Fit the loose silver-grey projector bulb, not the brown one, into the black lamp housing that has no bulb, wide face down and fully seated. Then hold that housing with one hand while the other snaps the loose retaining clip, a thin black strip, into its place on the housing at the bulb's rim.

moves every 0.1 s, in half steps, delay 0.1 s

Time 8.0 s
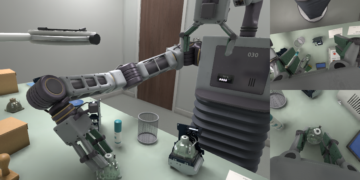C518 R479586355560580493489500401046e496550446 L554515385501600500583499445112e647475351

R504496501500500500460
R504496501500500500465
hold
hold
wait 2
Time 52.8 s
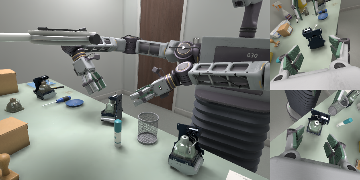C518 R459564442552582478478487403074e494521533 L505570431417553514523511597090e620522350

done
